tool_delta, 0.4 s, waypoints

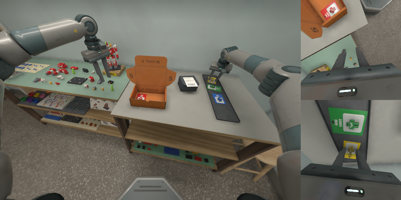R 526 474 719, 17 93 33, -89 0 47, 41. L -274 337 529, 0 100 0, -50 0 -86, 40. Base. Head 0 45. Camera 498, 0 71 70, 100 0 0

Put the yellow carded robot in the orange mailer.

R517511425499500498498 L500500500 B500500500
